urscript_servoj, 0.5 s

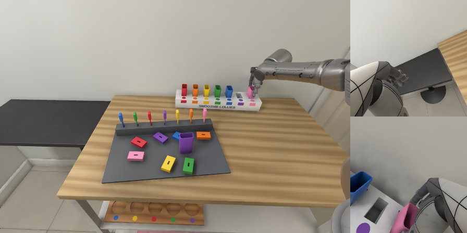R joints 75 76 -94 67 83 -37 41, 743 -659 892, 1 0 -100, 92 -40 1, 29, tips 13 19 134, 17 81 136, 7 49 67, -11 47 60. L joints 61 89 -31 129 82 -85 57, 562 352 1128, 0 0 -100, -100 0 0, 104, tips 9 10 133, 25 -112 135, 7 -113 135, -11 -113 131. Torso joints 640. Base. Head -18 39. Camera 137 -28 1349, 73 -24 -63, -31 -95 0
servoj([1.3089, 1.3304, -1.6489, 1.1637, 1.4407, -0.6533, 0.7214]) # right
rq_move(183) # right
set_thumb([0.013, 0.019, 0.134]) # right
set_index([0.017, 0.081, 0.136]) # right
set_middle([0.007, 0.049, 0.067]) # right
set_ring([-0.011, 0.047, 0.060]) # right
servoj([1.0606, 1.5528, -0.5426, 2.2483, 1.4237, -1.4808, 0.9927]) # left
rq_move(0) # left
set_thumb([0.009, 0.010, 0.133]) # left
set_index([0.025, -0.112, 0.135]) # left
set_middle([0.007, -0.113, 0.135]) # left
set_ring([-0.011, -0.113, 0.131]) # left
set_torso([0.640])
set_base([0.000, 0.000, 0.0000])
set_head([-0.3185, 0.6831])

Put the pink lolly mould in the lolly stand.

servoj([1.3028, 1.3256, -1.6476, 1.1570, 1.4403, -0.6477, 0.7207]) # right
rq_move(219) # right
set_thumb([0.015, 0.030, 0.132]) # right
set_index([0.018, 0.071, 0.134]) # right
servoj([1.0615, 1.5514, -0.5434, 2.2475, 1.4230, -1.4819, 0.9926]) # left
set_base([0.000, 0.000, 0.0004])
set_head([-0.3159, 0.6842])
